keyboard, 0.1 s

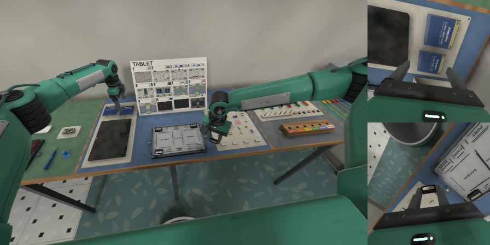R 142 525 373, 6 100 -4, -86 8 51, 37. L -361 510 620, 0 100 -1, -13 1 99, 98. Base. Camera 574, 0 74 67, 100 0 0

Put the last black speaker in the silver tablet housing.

R> a14 f2 s3 q8 x2
